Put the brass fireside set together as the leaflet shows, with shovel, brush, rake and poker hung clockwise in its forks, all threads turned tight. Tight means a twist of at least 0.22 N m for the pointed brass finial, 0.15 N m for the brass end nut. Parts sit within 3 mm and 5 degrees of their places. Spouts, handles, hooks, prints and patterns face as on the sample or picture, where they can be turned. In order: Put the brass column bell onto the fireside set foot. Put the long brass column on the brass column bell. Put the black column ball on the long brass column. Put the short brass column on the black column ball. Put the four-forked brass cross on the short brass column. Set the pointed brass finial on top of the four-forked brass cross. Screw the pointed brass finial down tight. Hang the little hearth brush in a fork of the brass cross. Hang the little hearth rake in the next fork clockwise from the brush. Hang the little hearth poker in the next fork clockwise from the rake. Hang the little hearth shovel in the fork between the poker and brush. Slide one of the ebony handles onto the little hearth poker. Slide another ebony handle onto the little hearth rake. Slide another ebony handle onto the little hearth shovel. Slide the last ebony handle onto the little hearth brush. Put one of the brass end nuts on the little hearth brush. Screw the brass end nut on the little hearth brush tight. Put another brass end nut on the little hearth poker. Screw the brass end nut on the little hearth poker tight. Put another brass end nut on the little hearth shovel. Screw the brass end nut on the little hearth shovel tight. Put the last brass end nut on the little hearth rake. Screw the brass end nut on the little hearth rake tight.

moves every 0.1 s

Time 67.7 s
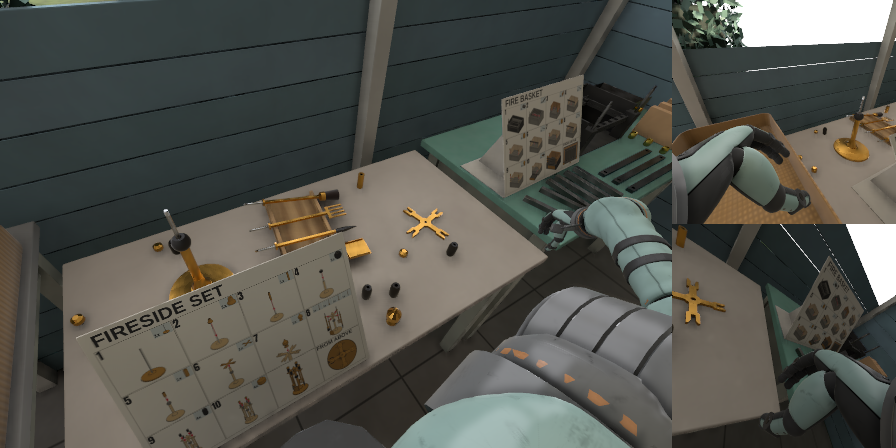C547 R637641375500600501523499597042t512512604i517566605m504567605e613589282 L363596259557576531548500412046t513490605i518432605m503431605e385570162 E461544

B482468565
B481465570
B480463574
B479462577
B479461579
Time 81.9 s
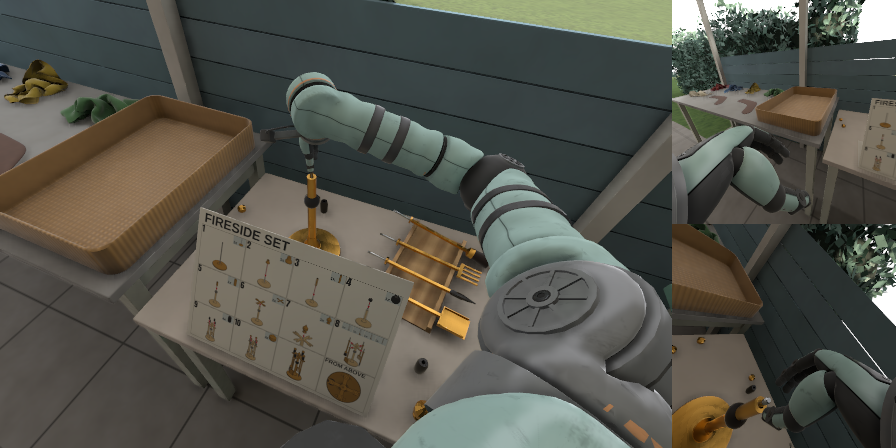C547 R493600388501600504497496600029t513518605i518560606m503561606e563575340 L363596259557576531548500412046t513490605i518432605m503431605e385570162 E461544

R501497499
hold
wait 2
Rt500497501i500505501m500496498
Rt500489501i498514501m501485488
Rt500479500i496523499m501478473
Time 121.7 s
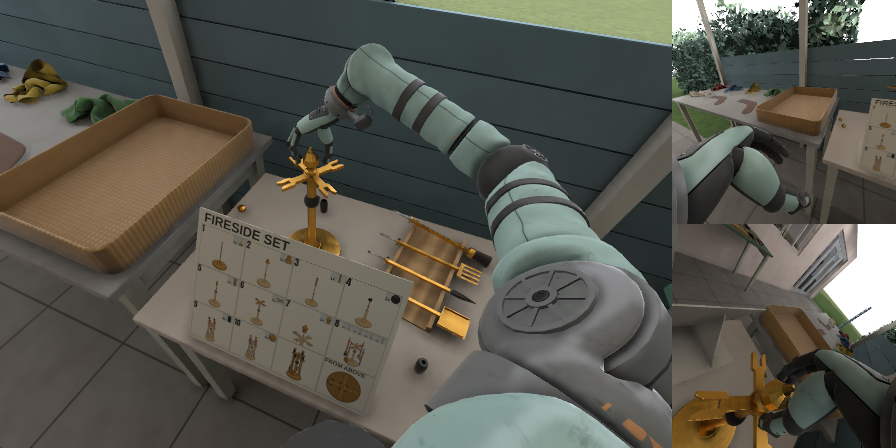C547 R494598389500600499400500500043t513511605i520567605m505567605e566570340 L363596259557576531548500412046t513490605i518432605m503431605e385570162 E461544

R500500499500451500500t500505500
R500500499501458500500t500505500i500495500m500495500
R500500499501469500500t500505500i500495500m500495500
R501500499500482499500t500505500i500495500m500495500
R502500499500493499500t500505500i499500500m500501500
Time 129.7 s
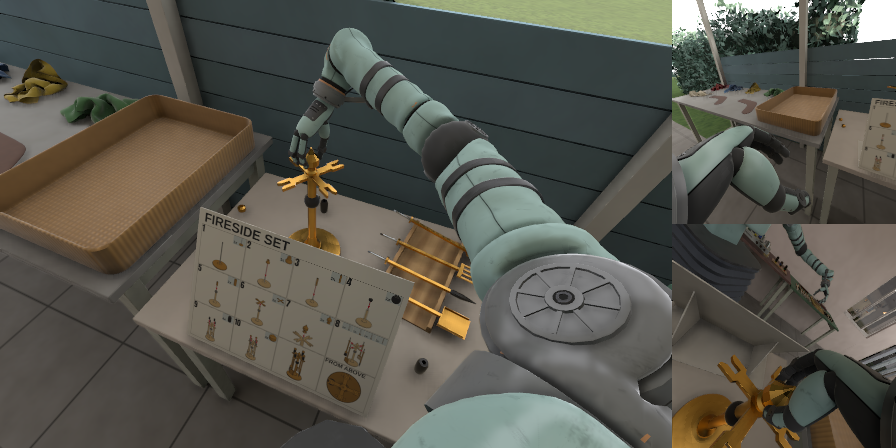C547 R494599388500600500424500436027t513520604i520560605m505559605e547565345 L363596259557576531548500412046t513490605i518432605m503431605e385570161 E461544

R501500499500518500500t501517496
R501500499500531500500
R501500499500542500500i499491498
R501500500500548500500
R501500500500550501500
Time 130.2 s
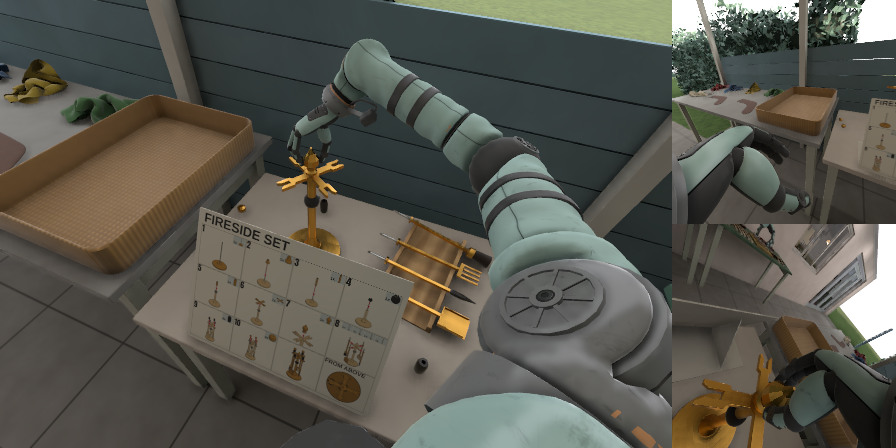C547 R493599388501600500400501500027t512519604i520559605m506559605e564568341 L363596259557576531548500412046t513490605i518432605m503431605e385570162 E461544

R501500500501550501500e533494490
R501501500501550501500
R501501499500550501500
R501501499500550501500
R501501500500550500500
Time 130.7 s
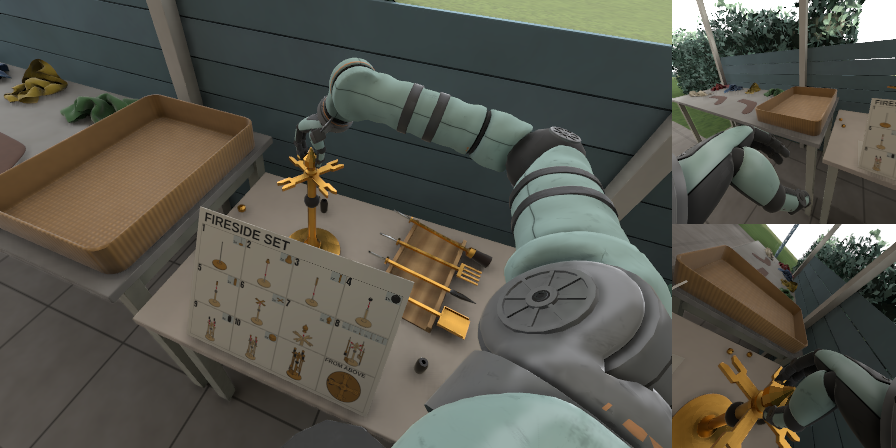C547 R493599388500600500434500575027t512519604i520559605m506559605e575563339 L363596259557576531548500412046t513490605i518432605m503431605e385570162 E461544

R501501500500549500500t502517495i499492498m499492497
R501500500501543501500t501508498i499496499m500496499
R501500500501533501500t499500500i500501500m500501500
R501500500500519500500t500499500
Rt500499500i500502500m500502500
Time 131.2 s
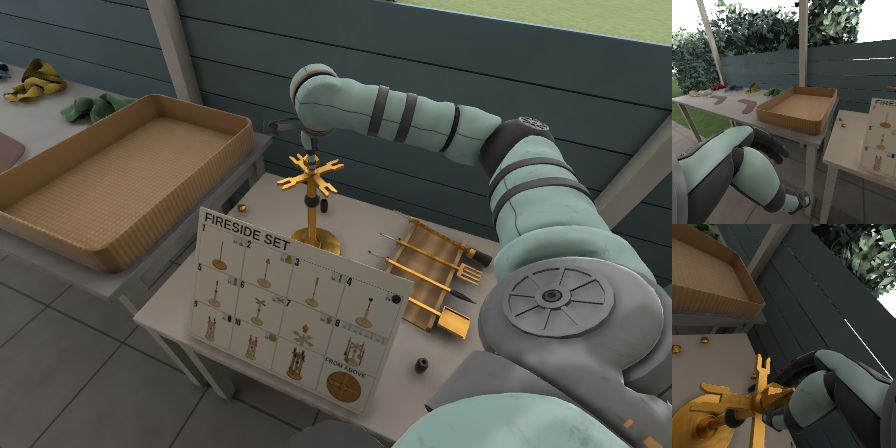C547 R494598388500600500497500600031t512517605i521560605m506560605e566561342 L363596259557576531548500412046t513490605i518432605m503431605e385569161 E461544

R501501499500492500500t501499500i500503500m500502500
R501501499500477500500t500497500i500504500m500504500
R501501500499462500500t501494500i500506500m500506500
R501501499499451500500t500495500e521504491
R501500499500446501500
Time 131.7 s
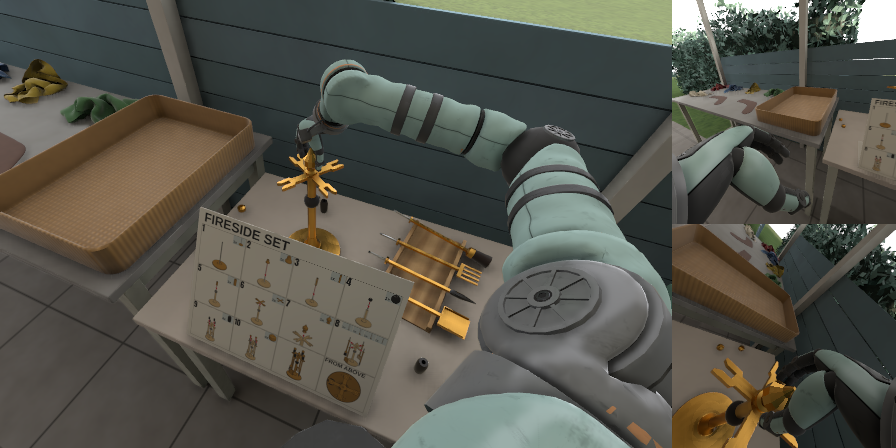C547 R493599388502600500439501579042t512512605i521566605m506567605e573562339 L363596259557576531548500412046t513490605i518432605m503431605e385570162 E461544

R501500500500445501500t500499500
R501501501500445501500
R500501500500445501500t500503500i499499500m500499500
R500500500500444501500t500506500i499495500m500495500
R500500499500445500500
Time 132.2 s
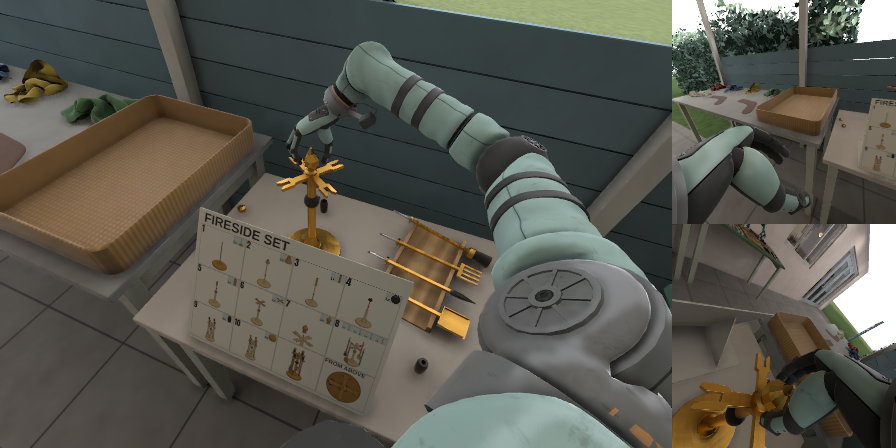C547 R494599388500600500401500487037t512515605i520564605m506564605e567567341 L363596259557576531548500412046t513490605i518432605m503431605e385570162 E461544

R500500498500451500500t500505500i500495500m500495500
R500500499500460500500t500504500i500495500m500495500
R501500499501475500500t500504500i500495500m500495500
Rt500502500i500499500m499500500
Rt500506498i500498499m500498499
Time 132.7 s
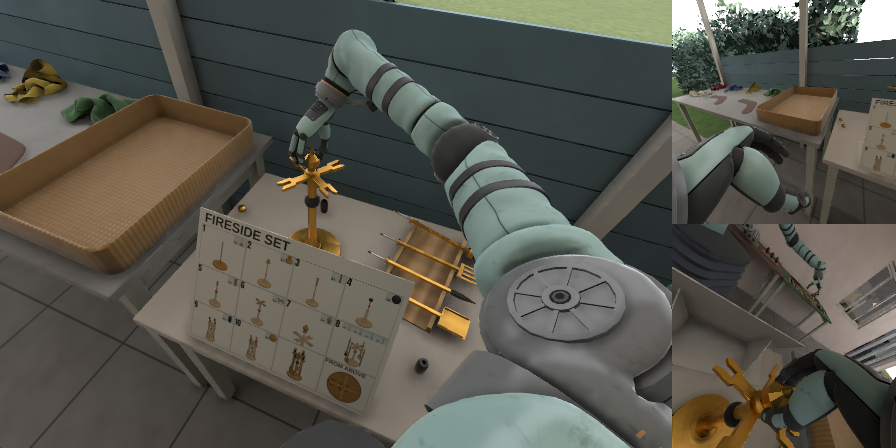C547 R494599388499600500419500441030t513518605i520560606m505561606e551565345 L363596259557576531548500412046t513490605i518432605m503431605e385570161 E461544

R502501499500500499500t501514497i500494499m500495498
Rt501519495i499490498m500491497
R500500499
R500500499500510500500t501518495i499490498m499489497
R500500500500524499500
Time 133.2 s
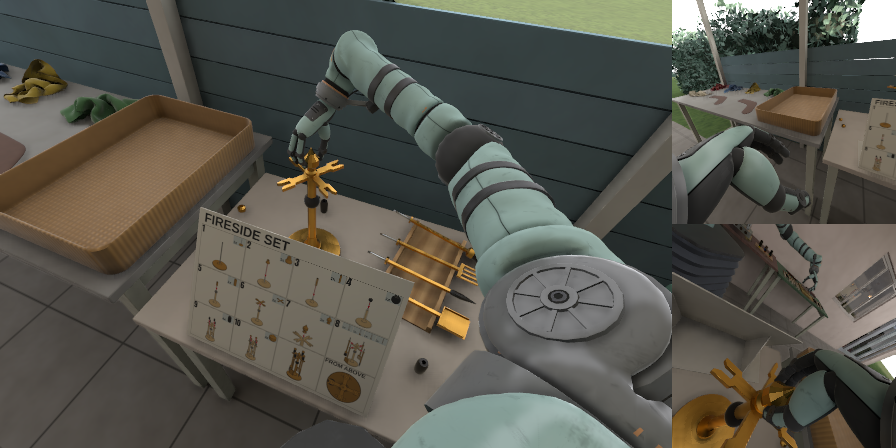C547 R493599388500600500416500446027t513520604i520559605m505559605e552566344 L363596259557576531548500412046t513490605i518432605m503431605e385570161 E461544

R501500500500538499500t501519495m500491497
R501500500500549500500
R501501500501554501500
R501501500501555501500e534492490
R501500500500555500500
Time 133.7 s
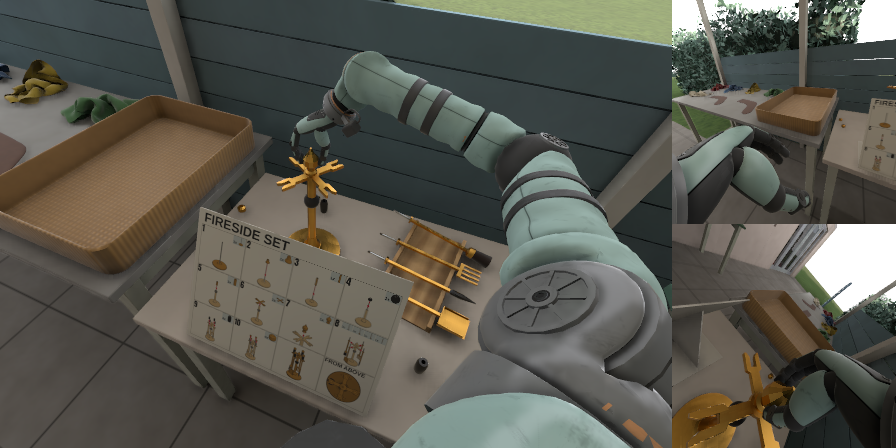C547 R493599388501600500409501541027t513520605i521558606m506559605e572565339 L363596259557576531548500412046t513490605i518432605m503431605e385570162 E461544

R500501500500555500500
R500501500501555501500
R501500500501555501500t502518495i498492498
R501500500501549500500t501508498i499497499m500496499
R501500500501540500500t500499500i500501500m500501500
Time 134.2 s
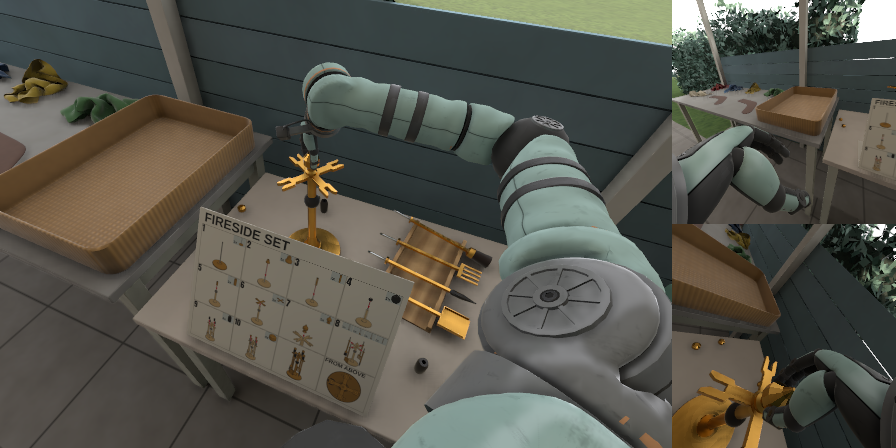C547 R493599388501600500482500598028t512519605i520558605m506559605e570560341 L363596259557576531548500412046t513490605i518432605m503431605e385570162 E461544

R501500500500525500500t500499500
R501500500500510500500t500499500i500502500m500502500
R501501499500495501500t501499500i500503500m500502500
R501501499500482501500t501497500i500504500m500504500
R501501500499469500500t501494500i500507500m500506500
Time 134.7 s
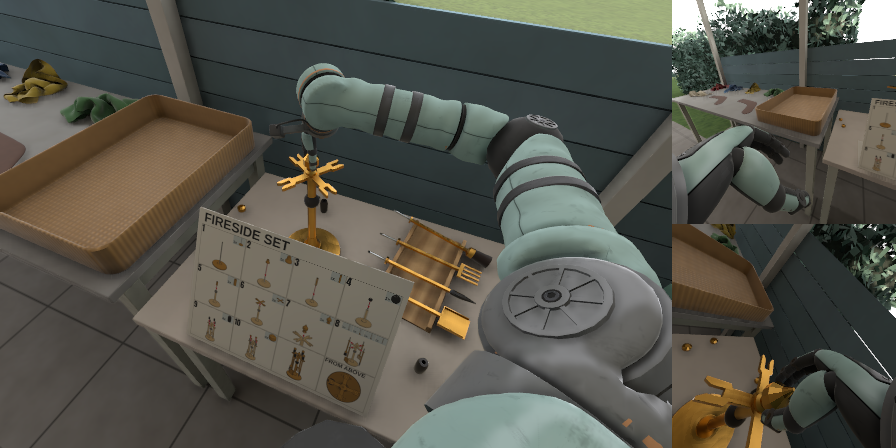C547 R493599388501600500479500598035t512515605i521563605m506563605e568560342 L363596259557576531548500412046t513490605i518432605m503431605e385570162 E461544

R501501500499458500500t500495500
R501501499500452501500t500497500
R501500499500450501500m499501500
R501500500500450501500
R500500500500450501500e490515502
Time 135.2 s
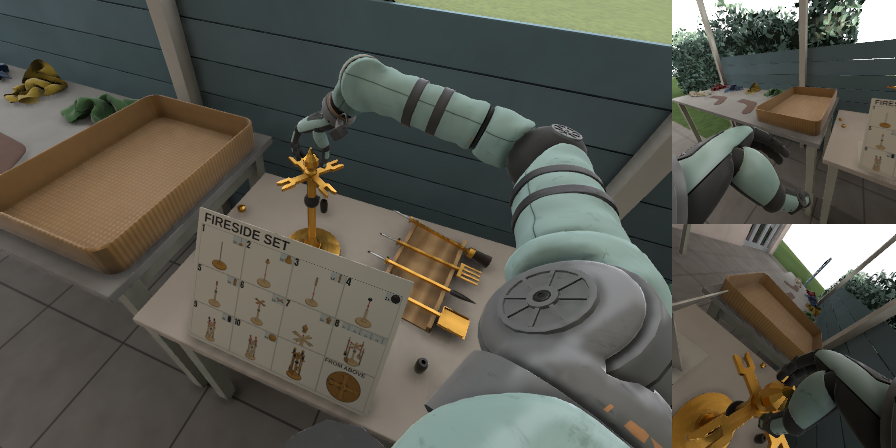C547 R493599388501600500410501544044t512511605i521567605m505567605e575562339 L363596259557576531548500412046t513490605i518432605m503431605e385570162 E461544

R500500500500450501500
R501501500500450500500t500502500i499499500m500499500
R500501499500450500500t500506500i499495500m500495500
R500501499500451500500
R500500499500458500500t500505500i500495500m500495500
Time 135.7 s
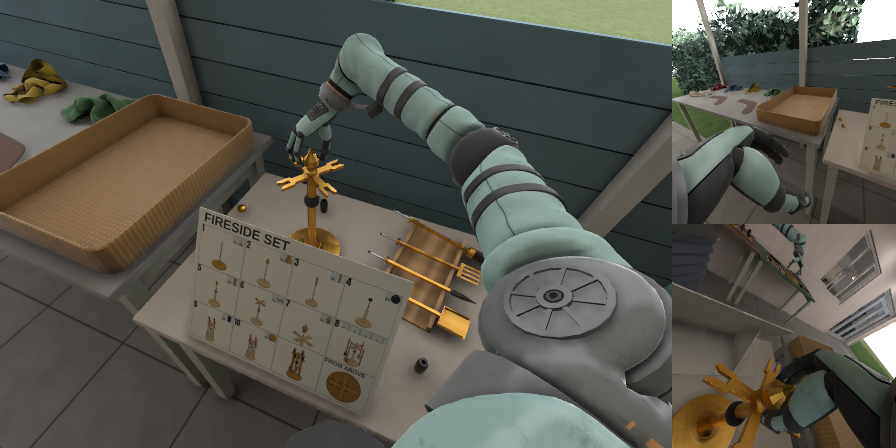C547 R493599388500600500411500454035t513516605i520563605m505563605e557566344 L363596259557576531548500412046t513490605i518432605m503431605e385570161 E461544

R500499499500468500500t500505500i500495500m500495500
R501500499501481499500t500505500i500495500m500495500
Rt500500499i500494500m500495500
R502501499500499499500t500503499i500498499m500499499
Rt500511498i500496499m500497499
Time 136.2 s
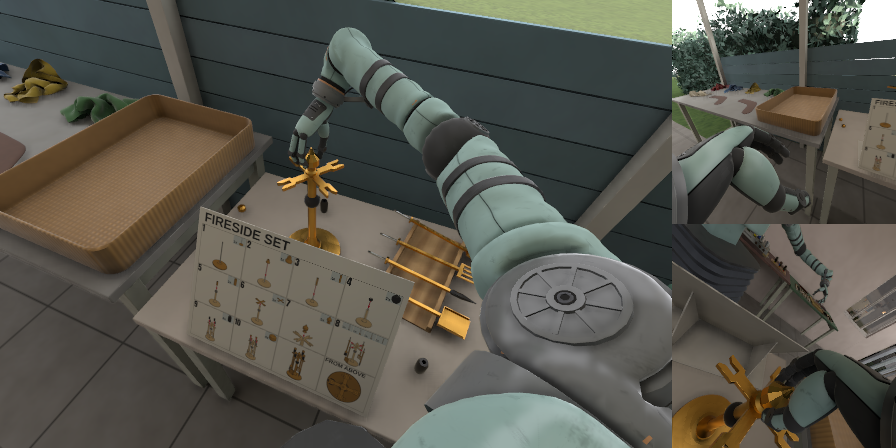C547 R493599388500600500424500435029t513517604i520560605m505559605e547564345 L363596259557576531548500412046t513490605i518432605m503431605e385569161 E461544

Rt501519496i499493498m500494498
Rt501520495i499491498m500491497
R501500499t501519495i499490498m500490497
R501500499500503500500i499489498
R501500499501512500500
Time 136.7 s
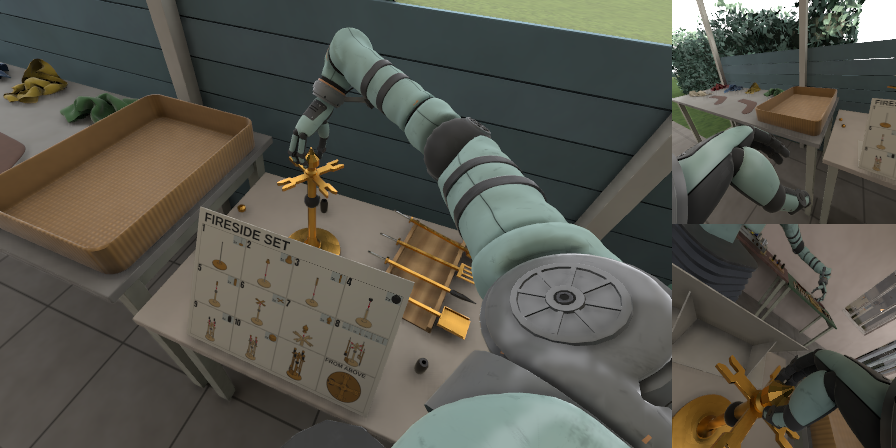C547 R493599388500600500421500438027t513520605i521559606m505559605e548564345 L363596259557576531548500412046t513490605i518432605m503431605e385569161 E461544

R501501498501524500500
R502501499500537500500
R502501499500546500500t503520494i498491497
R501501499501549500500
R501501499501550501500
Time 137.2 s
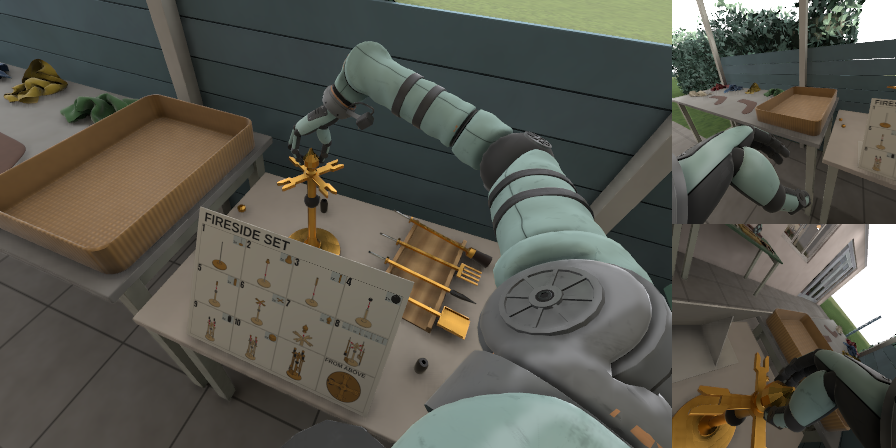C547 R493599388502600500400502501026t511520604i521559605m505559605e568566341 L363596259557576531548500412046t513490605i518432605m503431605e385570161 E461544

R501501499500549501500
R501501499500549501500
R500501499500550501500t504519495i498490498
R500501499500550500500
R500501499500550500500
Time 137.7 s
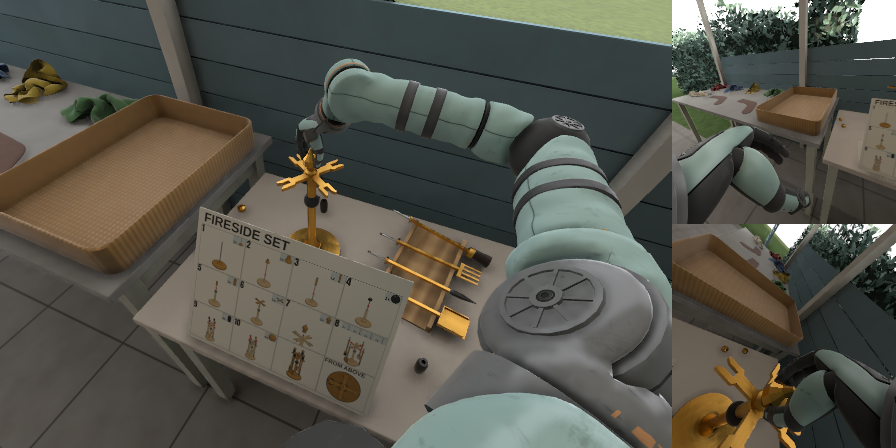C547 R493599388501600499450501586026t512520604i520559605m505559605e574559339 L363596259557576531548500412046t513490605i518432605m503431605e385570162 E461544

R500501500501547500500t503513497i499493499m500494498
R500500500501537500500t500503500i500498500m500498500
R500500500501526500500t499500500i500501500m500501500
R501501500500513499500t500499500i500502500m500502500
R501501499500501499500t501499500i500503500m500502500
